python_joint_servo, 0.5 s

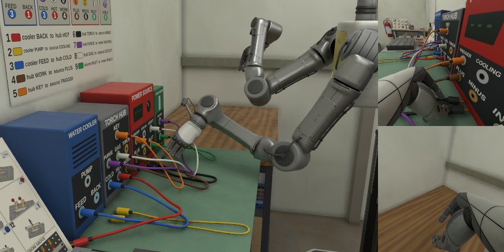R joints 57 -5 49 131 -42 -116 6, 504 -442 293, 37 21 -91, 43 -90 -3, 18, tips 15 27 134, 16 75 136, 7 47 80, -11 43 71. L joints 26 4 -23 86 -35 -96 125, 699 222 57, 61 -1 -79, 1 -100 2, 7, tips 16 -35 135, 16 -68 136, 7 -47 80, -11 -43 71. Torso joints 739. Base. Camera 330 1410 507, 22 -94 -27, -97 -23 0
right.servo_j([0.994, -0.086, 0.856, 2.284, -0.729, -2.023, 0.104])
right.gripper.move(0.018)
right.move_thumb(0.015, 0.027, 0.134)
right.move_index(0.016, 0.075, 0.136)
right.move_middle(0.007, 0.047, 0.080)
right.move_ring(-0.011, 0.043, 0.071)
left.servo_j([0.461, 0.062, -0.393, 1.509, -0.608, -1.671, 2.177])
left.gripper.move(0.007)
left.move_thumb(0.016, -0.035, 0.135)
left.move_index(0.016, -0.068, 0.136)
left.move_middle(0.007, -0.047, 0.080)
left.move_ring(-0.011, -0.043, 0.071)
torso.move(0.739)
base.move(0.000, 0.000, 0.000)

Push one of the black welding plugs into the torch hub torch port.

right.servo_j([0.995, -0.085, 0.856, 2.284, -0.728, -2.024, 0.103])
right.move_index(0.016, 0.076, 0.136)
left.servo_j([0.492, 0.094, -0.463, 1.364, -0.549, -1.599, 2.307])
